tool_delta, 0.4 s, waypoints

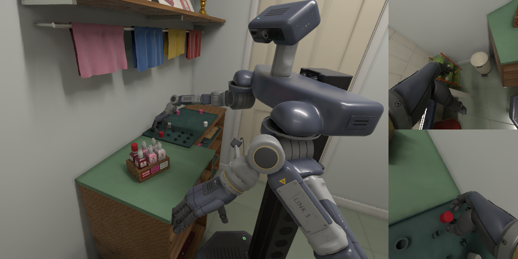R -209 623 1210, 1 100 0, -98 0 -22, 41, tips 15 19 124, 23 75 126, 7 75 125, -10 40 66, -21 39 59. L 34 413 328, 0 100 0, 100 0 5, 96, tips 15 12 123, 21 -106 124, 4 -106 125, -13 -107 122, -28 -104 102. Base. Camera 678, 2 45 89, 100 -4 0

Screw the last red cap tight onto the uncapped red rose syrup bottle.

R500500518500500500501t500500500i500500500m500500500r500500499l500500499 L500500500 B500500500
